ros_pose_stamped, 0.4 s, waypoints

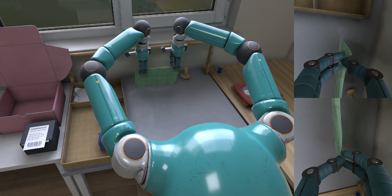R 642 -71 149, 18 -1 -98, 98 -2 18, 0, tips 0 -6 143, 12 7 145, -12 6 145. L 641 106 150, 17 0 -98, 98 1 17, 0, tips 0 6 143, 12 -7 145, -12 -7 146. Base. Camera -226 253 721, 74 -15 -65, -20 -98 0
right_pose: {position: {x: 0.6424, y: -0.0715, z: 0.1489}, orientation: {x: 0.712, y: 0.696, z: 0.059, w: 0.067}}
right_gripper: {position: 0.0000}
right_thumb: {thumb_x: 0.0000, thumb_y: -0.0061, thumb_z: 0.1428}
right_index: {index_x: 0.0115, index_y: 0.0073, index_z: 0.1450}
right_middle: {middle_x: -0.0115, middle_y: 0.0063, middle_z: 0.1450}
left_pose: {position: {x: 0.6409, y: 0.1059, z: 0.1504}, orientation: {x: 0.701, y: 0.708, z: 0.061, w: 0.063}}
left_gripper: {position: 0.0000}
left_thumb: {thumb_x: 0.0000, thumb_y: 0.0057, thumb_z: 0.1434}
left_index: {index_x: 0.0115, index_y: -0.0068, index_z: 0.1453}
left_middle: {middle_x: -0.0115, middle_y: -0.0072, middle_z: 0.1458}
base: {forward: 0.0000, left: 0.0000, turn_left: 0.000}

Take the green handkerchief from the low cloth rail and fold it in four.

right_pose: {position: {x: 0.6545, y: -0.0725, z: 0.1370}, orientation: {x: 0.710, y: 0.697, z: 0.067, w: 0.075}}
right_gripper: {position: 0.0004}
right_thumb: {thumb_x: 0.0000, thumb_y: 0.0003, thumb_z: 0.1396}
right_index: {index_x: 0.0115, index_y: 0.0007, index_z: 0.1421}
right_middle: {middle_x: -0.0115, middle_y: 0.0008, middle_z: 0.1425}
left_pose: {position: {x: 0.6533, y: 0.1073, z: 0.1375}, orientation: {x: 0.701, y: 0.706, z: 0.072, w: 0.073}}
left_thumb: {thumb_x: 0.0000, thumb_y: -0.0020, thumb_z: 0.1400}
left_index: {index_x: 0.0115, index_y: 0.0001, index_z: 0.1423}
left_middle: {middle_x: -0.0115, middle_y: 0.0001, middle_z: 0.1428}
base: {forward: 0.0000, left: 0.0002, turn_left: 0.000}
